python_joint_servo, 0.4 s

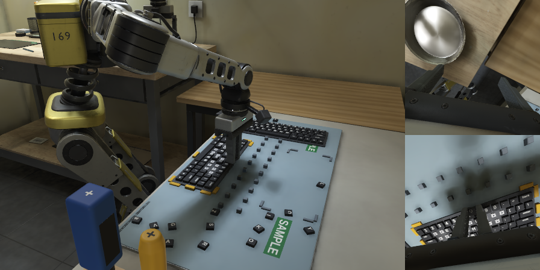R joints 83 89 -107 120 -103 69 -95, 306 -391 42, 0 -1 -100, -79 -62 0, 16. L joints 127 87 -109 135 -75 101 -70, 279 316 236, 0 0 -100, 87 -50 0, 110. Torso joints 373. Base. Camera -3 -1070 452, 29 86 -43, 95 -32 0
right.servo_j([1.444, 1.559, -1.872, 2.095, -1.802, 1.208, -1.655])
right.gripper.move(0.016)
left.servo_j([2.219, 1.513, -1.899, 2.363, -1.314, 1.770, -1.221])
left.gripper.move(0.110)
torso.move(0.373)
base.move(0.000, 0.000, 0.000)

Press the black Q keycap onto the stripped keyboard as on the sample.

right.servo_j([1.487, 1.220, -1.908, 2.072, -1.807, 1.225, -1.460])
right.gripper.move(0.015)
left.servo_j([2.218, 1.513, -1.899, 2.364, -1.314, 1.769, -1.220])
